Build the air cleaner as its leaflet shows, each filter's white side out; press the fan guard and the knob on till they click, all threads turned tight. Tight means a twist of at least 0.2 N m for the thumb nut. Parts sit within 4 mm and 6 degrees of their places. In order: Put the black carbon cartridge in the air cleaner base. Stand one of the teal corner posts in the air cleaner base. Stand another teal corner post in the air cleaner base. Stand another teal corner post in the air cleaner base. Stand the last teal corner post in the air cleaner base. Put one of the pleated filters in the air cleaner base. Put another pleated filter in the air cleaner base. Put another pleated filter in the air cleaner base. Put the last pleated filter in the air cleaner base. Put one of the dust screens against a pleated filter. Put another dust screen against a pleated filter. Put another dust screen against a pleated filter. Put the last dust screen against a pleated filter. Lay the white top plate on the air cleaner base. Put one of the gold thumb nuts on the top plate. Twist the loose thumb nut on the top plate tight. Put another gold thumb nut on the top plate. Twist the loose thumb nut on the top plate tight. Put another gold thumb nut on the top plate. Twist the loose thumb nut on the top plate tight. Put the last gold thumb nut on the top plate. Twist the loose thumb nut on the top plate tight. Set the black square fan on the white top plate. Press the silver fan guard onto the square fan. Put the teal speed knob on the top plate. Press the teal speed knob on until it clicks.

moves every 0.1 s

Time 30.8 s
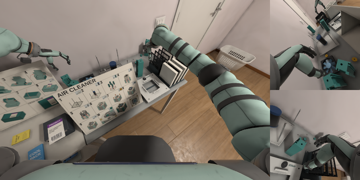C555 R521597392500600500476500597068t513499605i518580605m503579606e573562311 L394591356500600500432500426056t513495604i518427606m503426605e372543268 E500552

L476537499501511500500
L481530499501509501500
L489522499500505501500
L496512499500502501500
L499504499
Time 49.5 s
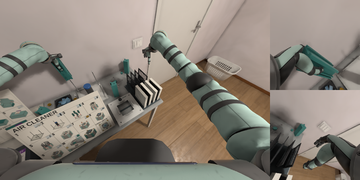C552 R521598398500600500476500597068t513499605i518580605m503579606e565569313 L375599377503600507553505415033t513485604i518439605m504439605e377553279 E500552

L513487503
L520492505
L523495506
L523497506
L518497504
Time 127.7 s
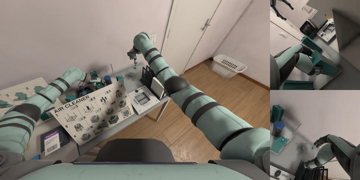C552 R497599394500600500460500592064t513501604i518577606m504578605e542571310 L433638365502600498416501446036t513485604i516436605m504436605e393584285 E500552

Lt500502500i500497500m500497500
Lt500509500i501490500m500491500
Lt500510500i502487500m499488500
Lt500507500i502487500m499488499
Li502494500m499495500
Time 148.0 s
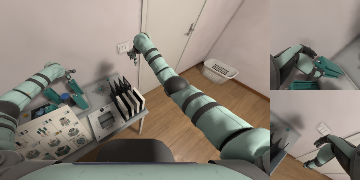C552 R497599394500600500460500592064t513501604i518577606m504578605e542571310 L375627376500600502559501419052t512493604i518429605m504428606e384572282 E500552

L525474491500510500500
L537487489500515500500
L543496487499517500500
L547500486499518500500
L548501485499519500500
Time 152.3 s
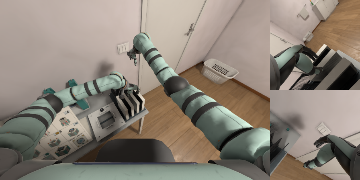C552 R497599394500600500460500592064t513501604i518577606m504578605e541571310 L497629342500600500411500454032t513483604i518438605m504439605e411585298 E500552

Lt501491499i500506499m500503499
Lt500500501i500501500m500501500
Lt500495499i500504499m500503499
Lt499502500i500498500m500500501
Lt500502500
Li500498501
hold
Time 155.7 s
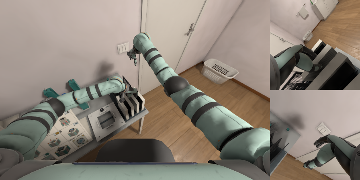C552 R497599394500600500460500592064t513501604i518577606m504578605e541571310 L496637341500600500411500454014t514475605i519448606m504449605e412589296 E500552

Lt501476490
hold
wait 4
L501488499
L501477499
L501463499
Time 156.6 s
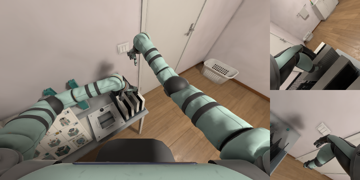C552 R497599394500600500460500592064t513501604i518577606m504578605e541571310 L496631341500600500411500454014t513474604i518447606m503448605e411587297 E500552

L500451498
L500445499
L501444499
L501444499
L499446499499499500500
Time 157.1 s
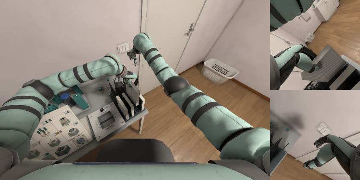C552 R497599394500600500460500592064t513501604i518577606m504578605e541571310 L496601341500600500412500453014t513474604i518447606m503448606e408570304 E500552

L491456502499496500500
L482467506500492500500
L471480509500486500500
L463490511500483500500
L460494513500482500500
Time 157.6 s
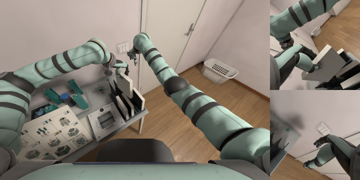C552 R496599394500600500460500592064t513501604i518577606m504578605e541571310 L484589346500600500422500437014t513474604i518447606m503448606e399558302 E500552

L460494514500481500500
L461494513500481501500
L461494513500481501500
L461494513500482500500e484495486
L461494513500482500500e485496486
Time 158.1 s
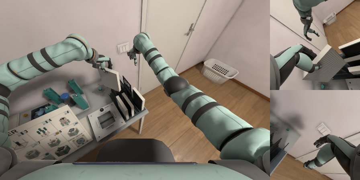C552 R497599394500600500460500592064t513501604i518577606m504578605e541571310 L459586354501600500452500412014t513474604i518447606m503448606e388553293 E500552

L461495513500481501500
L461494513500481501500
L461493513500481501500
L461493513500482501500
L461494513500482501500
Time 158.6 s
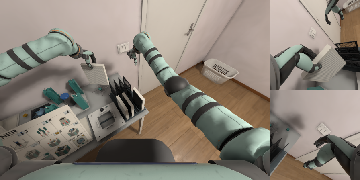C552 R497599394500600500460500592064t513501604i518577606m504578605e541571310 L439584361501600499483500401014t513474604i518447606m503448606e382549287 E500552

L461494513501481500500
L461493513501481500500
L461494513500481501500
L462494513500482501500
L461494513500482501500
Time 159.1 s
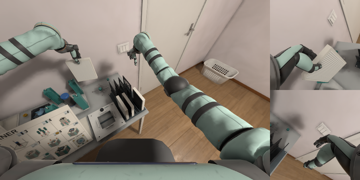C552 R497599394500600500460500592064t513501604i518577606m504578605e542571310 L414581370501600500522499402014t513474604i518447606m503448606e380546284 E500552

L461494513500481501500
L463494512501482501500
L472494509501486501500
L482496505500491501500
L492497502500495500500
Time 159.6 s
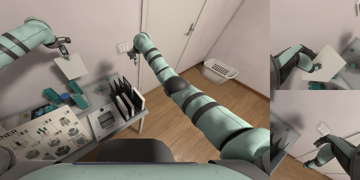C552 R497599394500600500460500592064t513501604i518577606m504578605e542571310 L398580375501600500546499411014t513474604i518447606m503448606e381545285 E500552

hold
L502498498501500501500
L502498498
hold
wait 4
L502497499
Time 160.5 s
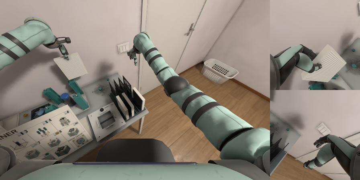C552 R497599394500600500460500592064t513501604i518577606m504578605e542571310 L398580376500600500547500412014t513474604i518447606m503448606e381545285 E500552

hold
hold
hold
B497501500
B487504500
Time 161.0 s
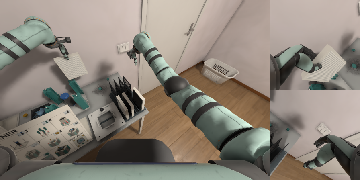C552 R497599393500600500460500592064t513501604i518577606m504578605e541571309 L398580375500600500547500412014t513474604i518447606m503448606e381545285 E500552

B474509500
B462514499
B453517499
B447519500
B444520500
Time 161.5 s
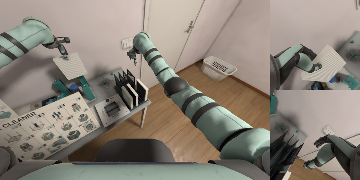C552 R496598393500600500460500592064t513501604i518577606m504578605e542572309 L397579375500600501547500412014t513474604i518447606m503448606e380544284 E500552

B446519499
B451517499
B460514500
B471510500
B484506500
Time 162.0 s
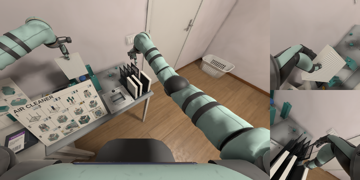C552 R497598395501600501460500592064t513501604i518577606m504578605e543570313 L398579377501600501547500412014t513474604i518447606m503448606e382545289 E500552

hold
hold
hold
hold
L500496493500500500500
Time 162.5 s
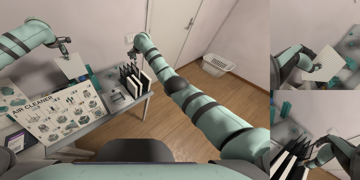C552 R497599394500600500460500592064t513501604i518577606m504578605e541571309 L398580376500600500547500412014t513474604i518447606m503448606e381545284 E500552

hold
hold
hold
hold
L502505503
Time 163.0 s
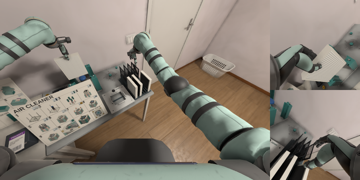C552 R497599394500600500460500592064t513501604i518577606m504578605e542571310 L398580376500600500547500412014t513474604i518447606m503448606e381545286 E500552

L501511503
L499517502
L499520502
L500515501
R501498498 L502508500
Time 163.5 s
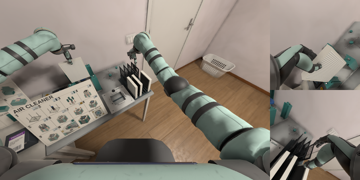C552 R497599394500600500460500592064t513501604i518577606m504578605e542571310 L397590378500600500547500412014t513474604i518447606m503448606e382549287 E500552

L502502500
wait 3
L501498498
hold
hold
L501499499
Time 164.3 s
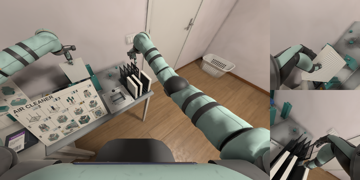C552 R497599394500600500460500592064t513501604i518577606m504578605e542571310 L397590378500600500547500412014t513474604i518447606m503448606e382550287 E500552

L501502499
L501505500
L500507501
L500507500
L501506499
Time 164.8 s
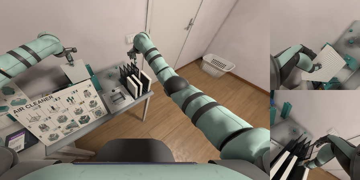C552 R497599394500600500460500592064t513501604i518577606m504578605e542571310 L397594379500600500547500412014t513474604i518447606m503448606e382551287 E500552

L502504499
L501503499
L501502499
L501501498
hold
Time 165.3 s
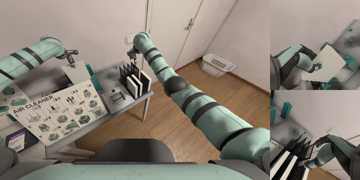C552 R497599394500600500460500592064t513501604i518577606m504578605e542571310 L397597379500600500547500412014t513474604i518447606m503448606e382553287 E500552

hold
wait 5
L502500498
L502502498501500501500
L502507497
L502512495502499501500
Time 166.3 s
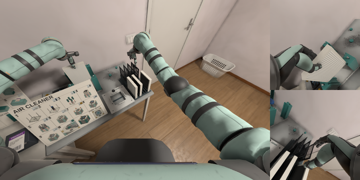C552 R497599394500600500460500592064t513501604i518577606m504578605e542571310 L397599378500600501547501412014t513474604i518447606m503448606e382554287 E500552

L502518496501499500500
L501524497499500499500
L501529498497500498500
L501534498496500497500
L501535499495500497500
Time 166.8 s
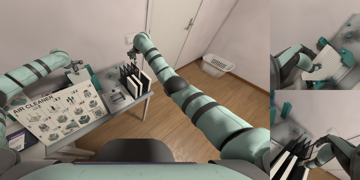C552 R497599394500600500460500592064t513501604i518577606m504578605e542571310 L397614377502600498548497412014t513474604i518447606m503448606e384561287 E500552

L501534499495500497500
L501532499495500498500
L501530499495501498500
L502524499497501498500
L502516498498500499500
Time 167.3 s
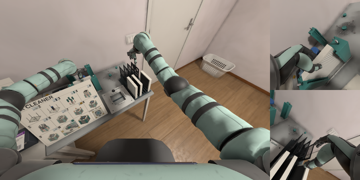C552 R497599394500600500460500592064t513501604i518577606m504578605e542571310 L397632377507599489547487413014t513475604i518447606m503448605e389569290 E500552

L501508498
L502503498
L502500498
hold
hold
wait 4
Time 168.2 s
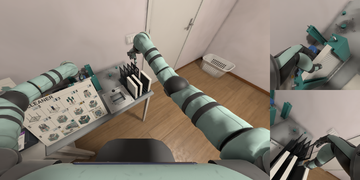C552 R497599394500600500460500592064t513501604i518577606m504578605e542571310 L397635377507599489547487413014t513475604i518447606m503448605e390570290 E500552

R511498498 Lt502487496i500506498m500505498
R522496498 Lt499500500i500501500m500501500
R536494498 Lt500501500i500499500m500499500
R549494499e534510501 Lt500501500i500498500m500498500
R552496499e543505502 L502497498t500501500i500498500m500497500
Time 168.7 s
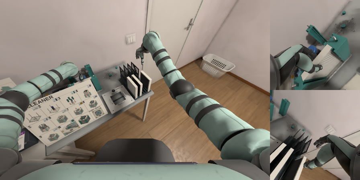C552 R511597394500600501460500592064t513501604i518577606m504578605e552576310 L398635377507599488547486413019t513478605i518446606m503447605e390570291 E500552

R549498498e538503500 L501495499t500502500i500497500m500497500
R535501498 L501487499t500506500i500492500m500492500
R519504499 L501478498i500494500m500494500
R508503499 L501466498t500503500
L504457499500502500500e493479501
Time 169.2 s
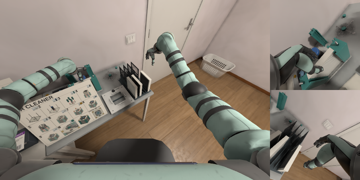C552 R526599394500600500460500592064t513501604i518577606m504578605e563579309 L397626377507599488547487413031t513483605i518438606m503439605e387566290 E500552

L516467499500507500500i500501500e497484502
L528482498501512500500
L536492498501516500500
L540499498501518500500
L541502499502519500500
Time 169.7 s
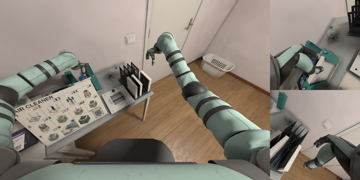C552 R527599394500600500460500592064t513501604i518577606m504578605e563578309 L410618377504599489528488405031t513483605i518439606m503439605e387563291 E500552

L541502498502519500500
L540502497502519500500
L540502498502518500500
L541502498501518500500
L541502498501519500500
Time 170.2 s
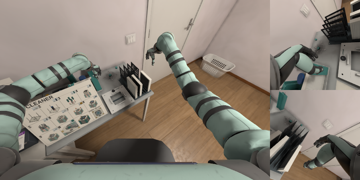C552 R526599394500600500460500592064t513501604i518577606m504578605e563578309 L434620377499600492489491401031t513483605i518439606m503439605e393567295 E500552

L540502498502519500500
L540502498502518499500
L540502497501518499500
L540501498502518499500
L541501498502519499500
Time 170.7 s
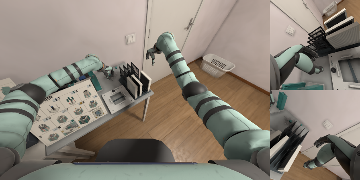C552 R526599394500600500460500592064t513501604i518577606m504578605e563578309 L454622376497600494459494409031t513483605i518439606m503439605e401571300 E500552

L540502498501519499500
L540502497501518499500
L540502497502518499500
L540502498502519498500
L539502498501519498500
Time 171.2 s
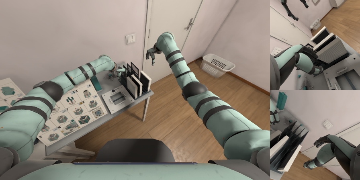C552 R526599394500600500460500592064t513501604i518577606m504578605e563578309 L478624376498600498426497432031t513483605i518439606m503439605e415574305 E500552

L538503498501517499500
L535504498502516499500
L525506498501512499500
L514507498501506499500
L505505498501502500500
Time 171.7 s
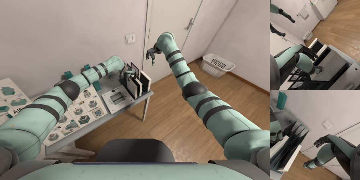C552 R526599394500600500460500592064t513501604i518577606m504578605e563578309 L493628376500600500412500453031t513483605i518439606m503439605e429576308 E500552

hold
hold
hold
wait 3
L500498498
hold
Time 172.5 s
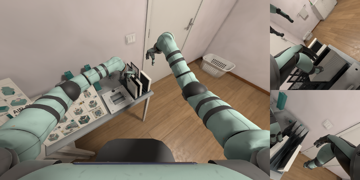C552 R526599394500600500460500592064t513501604i518577606m504578605e563578309 L494628376499600500412500453031t513483605i518439606m503439605e429577308 E500552

R499498498
hold
R499499498
hold
hold
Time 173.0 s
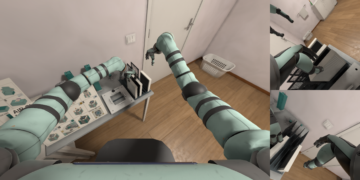C552 R526599394500600500460500592064t513501604i518577606m504578605e563579309 L494628376499600500412500453031t513483605i518439606m503439605e429577308 E500552

L500502499
L499507499500500499500
L498512498
L498516498
L499514499
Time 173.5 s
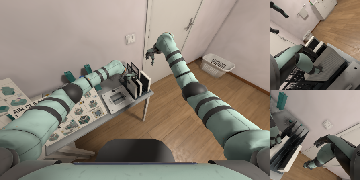C552 R526599394500600500460500592064t513501604i518577606m504578605e563579309 L493635376500600500412500453031t513483605i518439606m503439605e431579307 E500552

L500508499500500500500
hold
hold
hold
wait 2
L498498498
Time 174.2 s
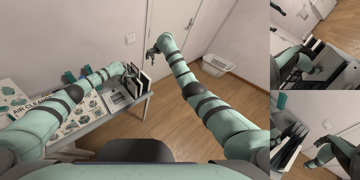C552 R526599394500600500460500592064t513501604i518577606m504578605e563579309 L493637376500600500412500453031t513483605i518439606m503439605e432580307 E500552

hold
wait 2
Lt500494500i500507500m500505500
hold
Lt500494499i500508499m500505500
Lt500495499i500508499m500505500
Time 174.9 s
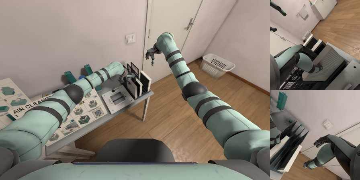C552 R526599394500600500460500592064t513501604i518577606m504578605e563579309 L493637376500600500412500453020t513478605i518446606m503444605e431580307 E500552

Lt499500500i500503500m500505500
Lt500501500i499501500m500505500
Lm500505500
Lm500505500
Lt500489498i500508498m500502499
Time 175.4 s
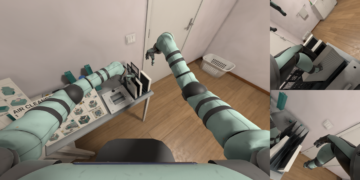C552 R526599394500600500460500592064t513501604i518577606m504578605e563579309 L493637376500600500412500453018t513480605i517448606m503450606e431580307 E500552

Lt501479494i500513495m500504497
Lt502473490i499517493m501506496
Lm501507496
Li499517493m501508496
hold
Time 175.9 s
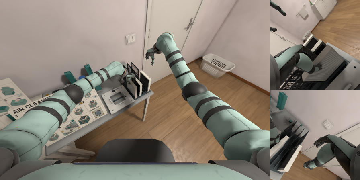C552 R526599394500600500460500592064t513501604i518577606m504578605e563579309 L493637376500600500412500453014t513476604i517449605m504450605e431580307 E500552

hold
Lt504476491i500513495
hold
Lt503476491
hold
Lt502476491
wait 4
L500492498
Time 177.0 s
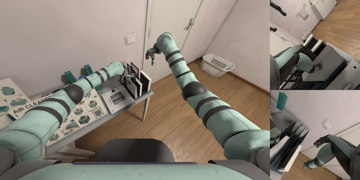C552 R526599394500600500460500592064t513501604i518577606m504578605e563579309 L493636376500600500412500453014t513476604i517449605m504450605e431580307 E500552

L500484498
L500473499
L500466499e493482507
L500471498
L500480498
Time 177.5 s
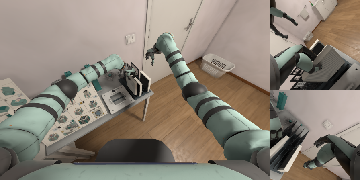C552 R526599394500600500460500592064t513501604i518577606m504578605e563579309 L493623376500600500412500453014t513476604i517449605m504450605e427574309 E500552

L500489498
L500495499
hold
hold
B500501500
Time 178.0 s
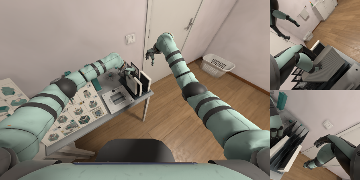C552 R526599394500600500460500592064t513501604i518577606m504578605e563579309 L493622376500600500412500453014t513476604i517449605m504450605e426573309 E500552

B498506496
B495517489
B492529482
B490539475
B488548469
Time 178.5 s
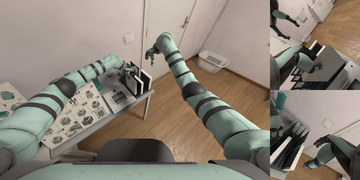C552 R525599393500600500460500592064t513501604i518577606m504578605e560579308 L491622375500600500412500453014t513476604i517449605m504450605e423573308 E500552

B486555465
B485560462
B485562461
B486560462
B486557464
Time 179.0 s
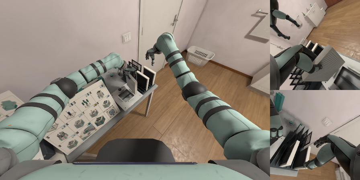C552 R526599394500600500460500592064t513501604i518577606m504578605e565579311 L493622376500600500412500453014t513476604i517449605m504450605e429573310 E500552

B487552467
B489543472
B491533479
B494523486
B498511494
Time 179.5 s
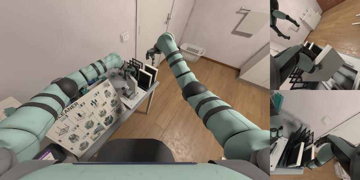C552 R527599394501600500460500592064t513501604i518577606m504578605e565579310 L494622376501600500412501453014t513476604i517449605m504450605e429573310 E500552

hold
hold
hold
hold
hold
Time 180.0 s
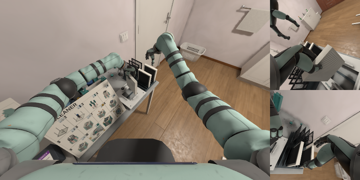C552 R526599394500600500460500592064t513501604i518577606m504578605e562579308 L493622376500600500412500453014t513476604i517449605m504450605e426573309 E500552

hold
hold
hold
hold
L501488499
